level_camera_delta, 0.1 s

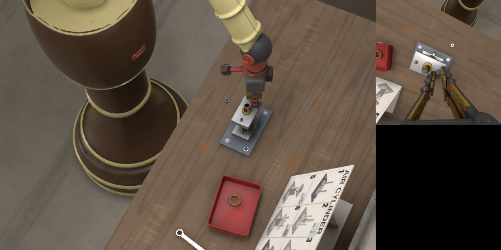R 69 1628 858, 0 100 0, 3 0 100, 15. Camera 1767, -7 90 43, 100 8 0

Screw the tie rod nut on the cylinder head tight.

R500499502499476500513
